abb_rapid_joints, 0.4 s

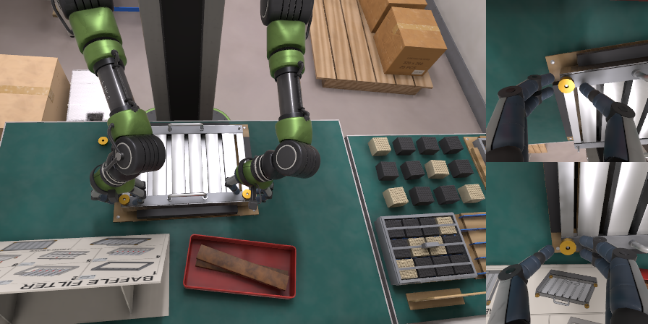R joints -19 8 69 -38 -89 -71, 476 -152 60, -1 1 -100, -8 100 1, 38, tips 0 -28 145, 12 27 146, -12 27 147. L joints 1 7 70 38 -89 71, 472 159 60, -1 1 -100, -24 -97 -1, 38, tips 0 28 146, 12 -27 147, -12 -28 146. Torso joints 829. Base. Camera 787 3 877, -44 16 -88, 9 99 14
T_ROB_R: MoveAbsJ [-19.2,7.8,69.2,-37.6,-89.2,-70.7], vmax, fine, tool0;
T_ROB_R: g_MoveTo 38.3;
T_ROB_R: Set_thumb [0.0,-28.3,145.2];
T_ROB_R: Set_index [11.5,26.9,146.1];
T_ROB_R: Set_middle [-11.5,27.3,146.7];
T_ROB_L: MoveAbsJ [0.5,6.9,70.3,37.8,-89.3,71.2], vmax, fine, tool0;
T_ROB_L: g_MoveTo 38.4;
T_ROB_L: Set_thumb [0.0,28.1,145.6];
T_ROB_L: Set_index [11.5,-27.2,146.8];
T_ROB_L: Set_middle [-11.5,-27.6,146.5];
Set_torso [828.8];
Set_base [0.0,0.0,0.0];

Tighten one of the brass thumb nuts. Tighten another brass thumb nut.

T_ROB_R: MoveAbsJ [-17.0,-2.6,80.9,-34.3,-52.6,-121.0], vmax, fine, tool0;
T_ROB_R: g_MoveTo 29.4;
T_ROB_R: Set_thumb [0.0,-24.3,145.2];
T_ROB_R: Set_index [11.5,22.9,146.1];
T_ROB_R: Set_middle [-11.5,22.3,146.7];
T_ROB_L: MoveAbsJ [-2.1,-3.6,81.8,33.7,-51.9,121.8], vmax, fine, tool0;
T_ROB_L: g_MoveTo 28.0;
T_ROB_L: Set_thumb [0.0,23.1,145.6];
T_ROB_L: Set_index [11.5,-22.2,146.8];
T_ROB_L: Set_middle [-11.5,-22.6,146.4];
Set_base [0.1,0.0,0.0];
